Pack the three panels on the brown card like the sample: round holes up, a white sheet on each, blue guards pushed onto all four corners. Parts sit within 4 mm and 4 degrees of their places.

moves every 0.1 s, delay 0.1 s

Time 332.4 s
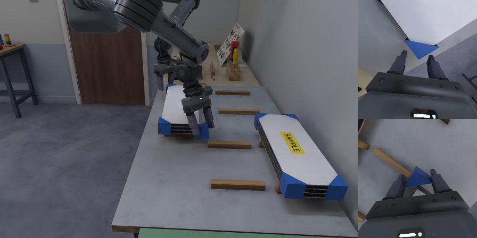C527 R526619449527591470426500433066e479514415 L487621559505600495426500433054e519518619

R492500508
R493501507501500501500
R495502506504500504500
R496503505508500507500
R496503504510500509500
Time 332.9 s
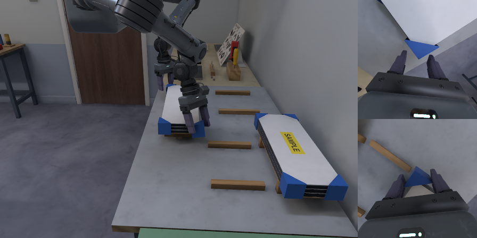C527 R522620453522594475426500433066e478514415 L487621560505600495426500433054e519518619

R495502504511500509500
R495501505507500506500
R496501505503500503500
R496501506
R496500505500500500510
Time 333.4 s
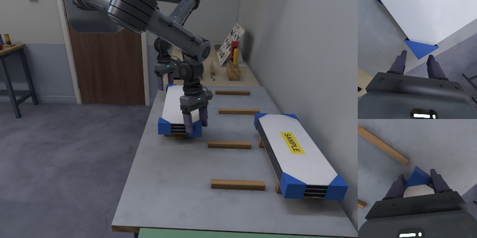C527 R520620456512598486426500433066e476514413 L487621559505600495426500433054e519518619

R497500502500500500500
hold
hold
R500500500501500501500
R502500499503500503500 L502500498
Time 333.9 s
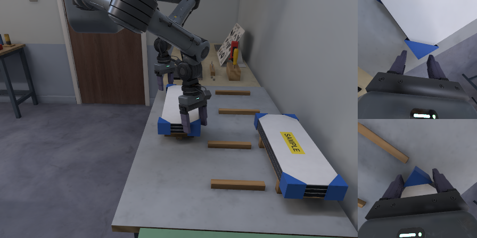C527 R519620456512598487426500433076e475514413 L487621559505600495426500433054e519518619

R503500497506500505500 L504500496
R504501495508500508500e498495498 L505500494
R504501495510500509500 L504500494
R504500497509500508500 L504500496
R502500497507500506500 L504500497
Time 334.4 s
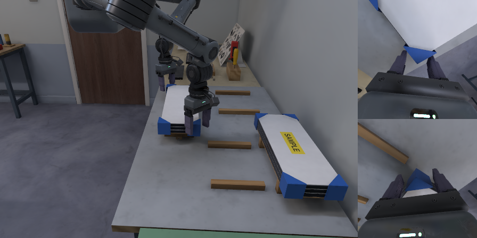C527 R521621454498600501426499433076e475513412 L489621557505600495426500433054e519518617

R502500499504500503500
R501500499
hold
R500500500500500500478 L500500500
R500500500
hold
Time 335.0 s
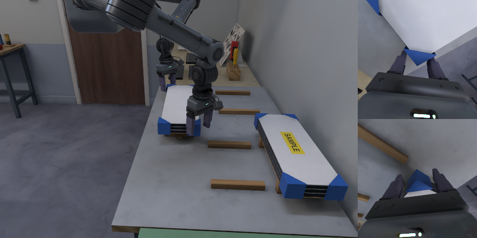C527 R521621454495600505426500433076e474513412 L490621556505600495426500433054e519518617

hold
hold
hold
L500500499
R498500502 L502500498
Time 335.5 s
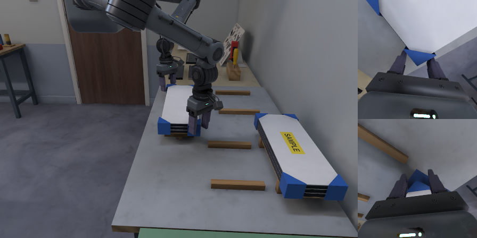C527 R521621454495600505426500433054e474513412 L490621556505600495426500433054e519518617

R496500504 L504500496
R495500504 L505500496
R495500504 L505500496
R495501504 L503500496
R496501505 L501500496
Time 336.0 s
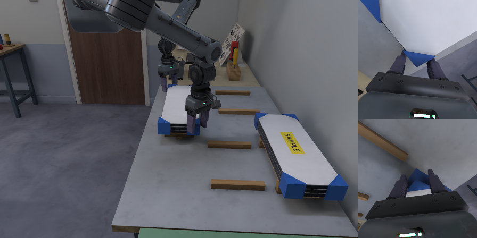C527 R520621456496600505425500433054e474513412 L492621554505600495426500433054e519518616

R497501505 L501500495499500500500
R497501505 L501500494
R497501505
hold
hold
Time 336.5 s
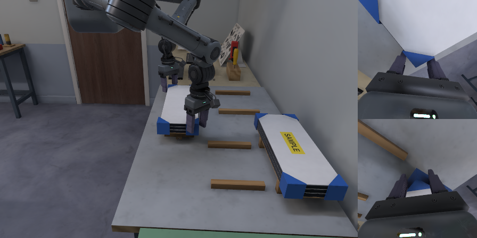C527 R519621456496600504426500433055e474513413 L492621554505600496426501432055e519518615

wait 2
R499501501502500501524 L500500498498501500507
R500500497 L498499502
R504496492 L494496507
R508490489 L491490511
R506478492500498499500 L495477509500498500500
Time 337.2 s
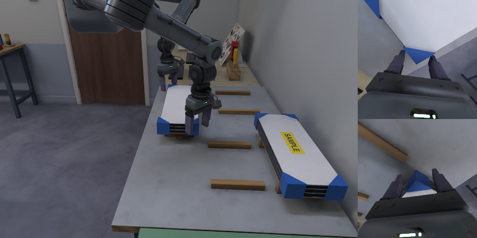C527 R521619453495600505426500433079e473512412 L490619557504600494426499433062e519517618

R501470495500495498475 L501466505500495500500
R493476496500490496500 L507467503500490501500
R487488498499486495500 L512475502500486502500
R484497499499484495500 L514481501500483502500
R484500500500483494500 L517485501501483502500e498487505
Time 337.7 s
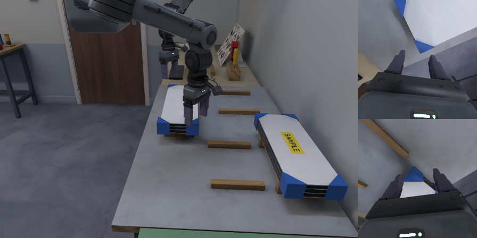C527 R517609452502600504442504419070e464508407 L494603559504600495442498419062e519506624

R485501499500483494500e478498489 L517487500501483502500e499487507
R484501499500483494500 L516486500500483502500e498488508
R485501500500483494500 L517487500500483502500
R484502500500484494500 L516491500500482502500
R484501500500484494500 L516492500500483501500e498489503
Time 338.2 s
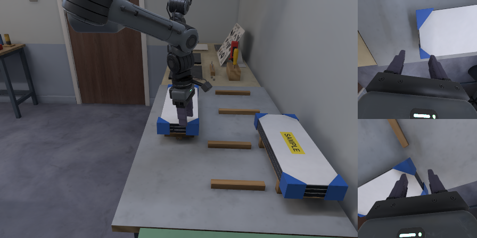C527 R508609451512599506472509405054e451509402 L503596559501600496472497404062e518501627

R484501500500484494500 L517493501500483501492e498483502
R484501500500483494500 L517494501500483502500e498489502
R484501500500483494500 L517496500500483502500e499497503
R484501500500484494500 L516499500500483502500e499502501
R484501500500484494500 L515501500500483502500
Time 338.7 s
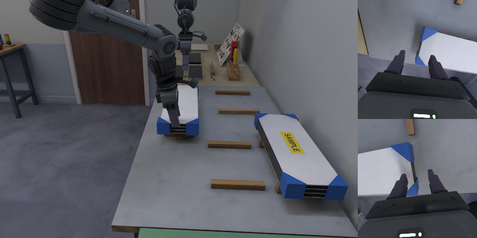C527 R500610451520597510501510401054e438510399 L512594559499600496502496400056e517496629

R484501500500483494500 L516503500500483502500
R484501500500483494500 L516505500500483502500
R484501500500483494500 L517507500501482501500
R484501501500484494500 L517508501501482501500
R484501501500484494500 L516509500500483502500
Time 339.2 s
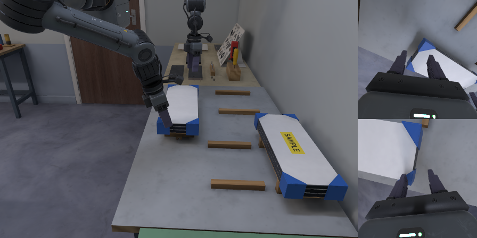C527 R490610452528594518536507407054e417511400 L522597559497600496538498408054e517500629

R484501501500483494500 L516510500500483502500
R484503501499483494500 L516513499500483501500
R485506501499484494500e477501506 L514516499500484501500
R489514503500486495500e491500502 L510521499500487501500
R494521504501489496500e508496497 L506527498500491501500
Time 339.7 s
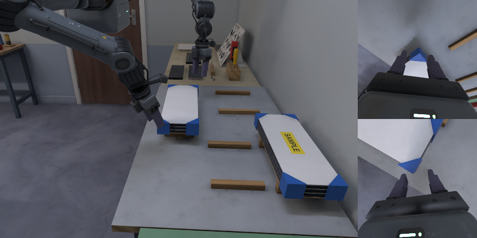C527 R482614452531591526563501422054e405511402 L529605559495600495564500424054e518507627

R498523504500494498500e521496494 L502529496
R502520503e525498494 L498528496
R502512502e517500497 L497526497
L498521498
L498512498
